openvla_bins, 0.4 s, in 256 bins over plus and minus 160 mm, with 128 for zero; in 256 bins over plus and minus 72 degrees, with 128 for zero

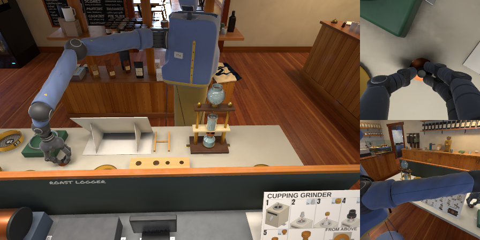R -684 231 1141, -1 76 65, 89 -29 34, 13, tips 0 -18 177, 15 17 178, -15 18 178. Base. Camera 1763, 1 -76 -65

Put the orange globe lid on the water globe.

128 128 128 128 128 128 0 128 129 128 128 127 128 128 127 128 128 128 128
